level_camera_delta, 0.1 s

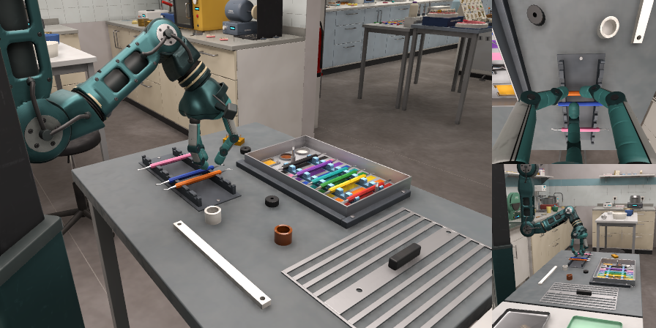R -81 330 752, 1 100 0, -100 1 -9, 23, tips 0 -19 152, 17 10 153, -17 10 152. Base. Camera 402, -1 42 91, 100 2 0

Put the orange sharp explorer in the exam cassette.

R481501500500498501499t500500500i500500500m500500501 B500500500
